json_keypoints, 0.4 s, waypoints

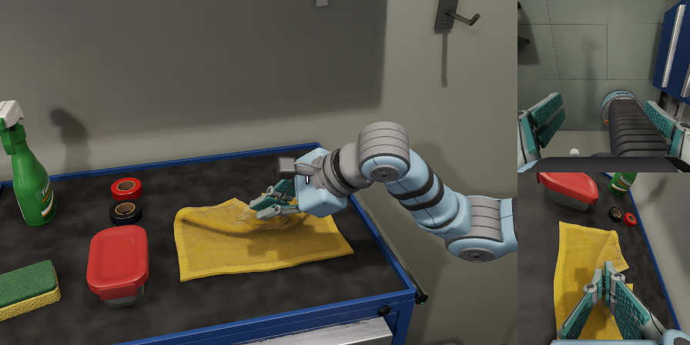R 521 -495 1037, 55 -50 -67, -17 -85 49, 2. L 552 212 951, 0 0 -100, 0 -100 0, 120. Camera 651 81 1496, -17 -82 -55, -98 21 -2
{"right": {"points": [455.4, -435.1, 1117.7, 523.1, -485.2, 1031.6, 519.5, -503.8, 1042.3]}, "left": {"points": [552.2, 212.1, 1071.0, 552.2, 142.2, 951.0, 552.1, 282.2, 951.1]}}

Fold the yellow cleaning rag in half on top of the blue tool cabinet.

{"right": {"points": [454.3, -395.6, 1088.9, 522.6, -449.0, 1005.0, 518.3, -469.8, 1018.5]}, "left": {"points": [552.0, 212.1, 1071.0, 552.1, 142.1, 951.0, 552.0, 282.1, 951.0]}}
